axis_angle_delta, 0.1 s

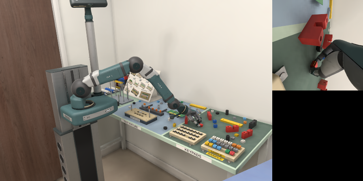R 472 601 874, 69 12 -72, -17 99 0, 7, tips 15 31 125, 15 64 126, 6 43 74. Base. Camera 1137 -514 1518, -72 63 -30, 67 74 -6

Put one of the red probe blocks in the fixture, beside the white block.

position: 0.0 0.0 0.0; rotation: -0.28 -0.49 -0.82 0.2; gripper: 0.0; thumb: 0.0 0.2 0.0; index: 0.1 -0.3 -0.1; middle: 0.0 0.0 0.0
base: 0.0 0.0 0.0
